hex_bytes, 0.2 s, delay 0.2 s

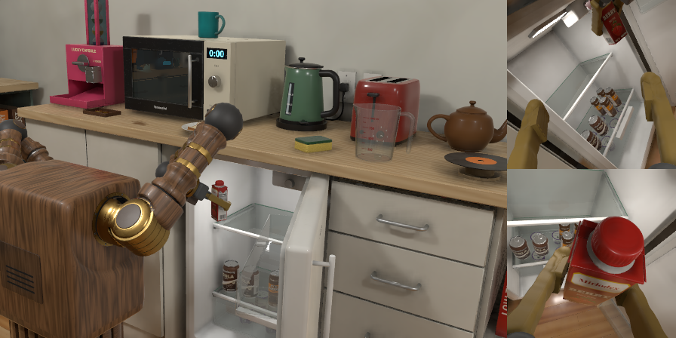R -85 540 1522, 69 55 47, 57 -1 -82, 44. L -325 565 1561, 99 7 13, 10 33 -94, 100. Camera 1237, 1 27 96, 100 -3 0

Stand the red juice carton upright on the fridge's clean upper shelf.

7EA716A2484F7F57CB997800800800800800800000
